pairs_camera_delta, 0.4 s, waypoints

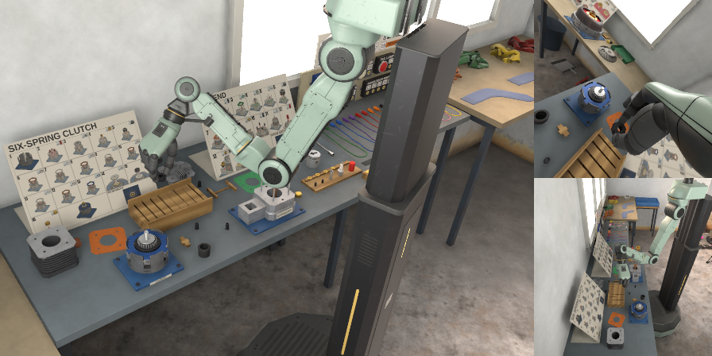R -314 -11 1641, -13 79 60, -60 42 -68, 14, tips 20 32 149, 21 75 150, 8 54 76, -13 52 68. Base. Camera 1178, 8 -81 -58

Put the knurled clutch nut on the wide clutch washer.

position x=-20 y=+100 z=-118 rotation rx=+2.5 ry=-18.2 rz=-16.1 grip=-13 thumb thumb_x=+1 thumb_y=+11 thumb_z=-2 index index_x=+1 index_y=-10 index_z=-3 middle middle_x=+0 middle_y=+0 middle_z=+1 ring ring_x=+0 ring_y=+0 ring_z=+0 | base forward=+0 left=+0 turn_left=+0.0
